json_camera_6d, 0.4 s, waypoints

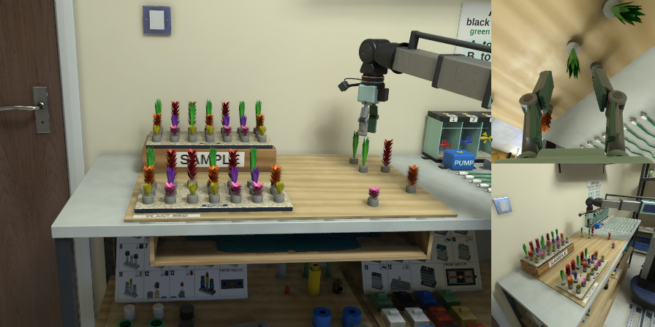R 362 -100 1428, -3 96 29, 62 -21 75, 49. Base. Camera 445, 3 -96 -29
{"arm": {"position": [0.362, -0.100, 1.428], "rotation": [-0.781, -0.202, 0.591, 0.624, -0.207, 0.754], "gripper": 0.049}, "base": [0.000, 0.000, 0.000]}

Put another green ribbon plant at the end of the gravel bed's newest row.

{"arm": {"position": [0.359, -0.013, 1.454], "rotation": [-0.781, -0.201, 0.591, 0.624, -0.207, 0.754], "gripper": 0.050}, "base": [0.000, 0.000, 0.000]}
